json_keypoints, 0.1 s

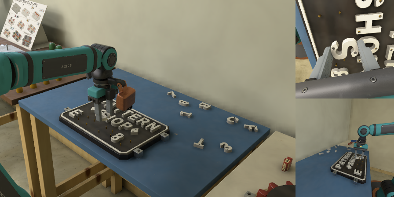R 397 -80 71, 0 -2 -100, 97 -26 0, 46. Camera -516 -557 652, 85 29 -44, 34 -94 4
{"arm": {"points": [397.3, -78.1, 190.9, 365.1, -71.4, 70.9, 429.0, -88.6, 71.0]}}

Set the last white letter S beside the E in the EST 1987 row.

{"arm": {"points": [407.3, -16.1, 188.0, 380.6, -6.5, 67.9, 434.6, -25.8, 68.1]}}
